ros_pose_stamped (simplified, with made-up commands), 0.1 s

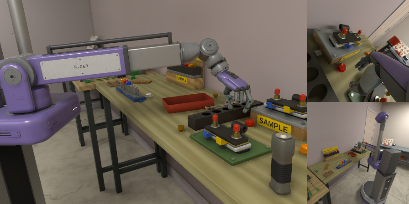R 770 109 80, 0 0 -100, 82 -57 0, 43, tips 15 19 122, 24 76 123, 7 76 123, -8 31 78, -18 32 70. Base. Camera 631 -792 387, -17 94 -29, 98 15 -8
pose: {position: {x: 0.7702, y: 0.1085, z: 0.0798}, orientation: {x: -0.885, y: -0.466, z: -0.001, w: 0.000}}
gripper: {position: 0.0426}
thumb: {thumb_x: 0.0149, thumb_y: 0.0188, thumb_z: 0.1220}
index: {index_x: 0.0236, index_y: 0.0764, index_z: 0.1231}
middle: {middle_x: 0.0067, middle_y: 0.0764, middle_z: 0.1233}
ring: {ring_x: -0.0083, ring_y: 0.0310, ring_z: 0.0784}
little: {little_x: -0.0181, little_y: 0.0319, little_z: 0.0704}
base: {forward: 0.0000, left: 0.0000, turn_left: 0.000}

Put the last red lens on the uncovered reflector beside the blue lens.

pose: {position: {x: 0.7890, y: 0.1169, z: 0.0730}, orientation: {x: -0.918, y: -0.397, z: -0.001, w: 0.000}}
gripper: {position: 0.0428}
thumb: {thumb_x: 0.0150, thumb_y: 0.0185, thumb_z: 0.1221}
index: {index_x: 0.0236, index_y: 0.0763, index_z: 0.1231}
middle: {middle_x: 0.0067, middle_y: 0.0765, middle_z: 0.1233}
ring: {ring_x: -0.0083, ring_y: 0.0309, ring_z: 0.0780}
little: {little_x: -0.0179, little_y: 0.0320, little_z: 0.0708}
base: {forward: 0.0001, left: 0.0000, turn_left: 0.000}
